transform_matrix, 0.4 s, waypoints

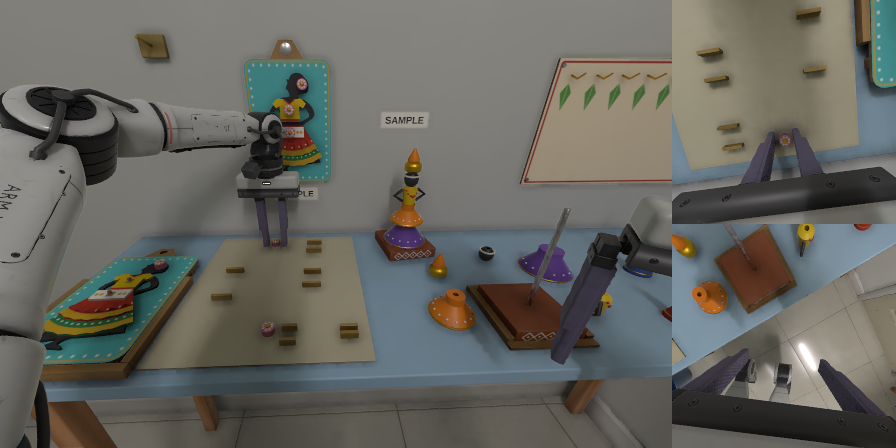R 440 -95 95, 0 0 -100, 0 -100 0, 128. L 511 502 16, 0 0 -100, -61 79 0, 32. Base. Head 36 26. Camera 144 54 333, 73 53 -44, 59 -81 0
right matrix: 1.000 -0.001 0.000 0.440 -0.001 -1.000 0.001 -0.095 0.000 -0.001 -1.000 0.095; gripper: 0.128
left matrix: -0.792 -0.611 -0.003 0.511 -0.611 0.792 0.002 0.502 0.001 0.003 -1.000 0.016; gripper: 0.032
base: 0.000 0.000 0.000
head: 0.627 0.453

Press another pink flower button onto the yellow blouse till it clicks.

left gripper: 0.000
